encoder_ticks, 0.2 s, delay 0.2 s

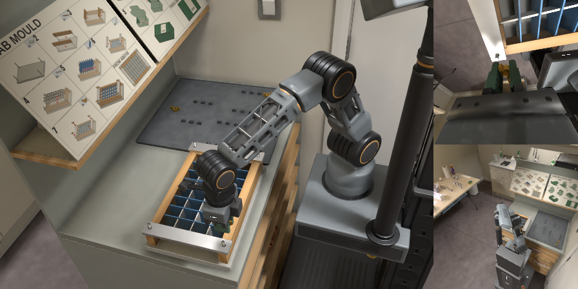R joints -57 19 93 0 69 55, 313 386 151, 0 -1 -100, 4 -100 1, 16. Torso joints 439. Base. Camera 18 934 968, 34 -66 -67, -92 -37 -10
1400,2261,3102,2044,2831,2671,16,439,0,0,2048

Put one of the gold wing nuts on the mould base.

1385,2306,3092,2046,2793,2631,0,439,0,0,2048
